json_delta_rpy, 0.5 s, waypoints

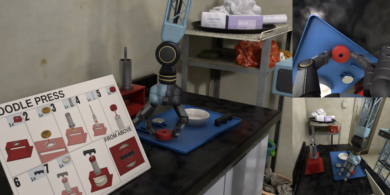R 564 156 35, 3 2 -100, 85 52 3, 52, tips 0 -40 176, 30 117 164, 0 36 178, -30 115 165. Camera -167 1133 537, 61 -73 -30, -77 -64 1

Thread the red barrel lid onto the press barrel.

{"arm": {"position": {"x": 27.2, "y": -12.4, "z": 55.8}, "rotation": {"roll": -0.1, "pitch": -0.1, "yaw": 18.9}, "grip": 0.24, "thumb": {"thumb_x": 0.0, "thumb_y": 18.9, "thumb_z": -4.0}, "index": {"index_x": 0.0, "index_y": -11.0, "index_z": 8.2}, "middle": {"middle_x": 0.0, "middle_y": -26.6, "middle_z": -7.0}, "ring": {"ring_x": 0.0, "ring_y": -14.2, "ring_z": 8.8}}}
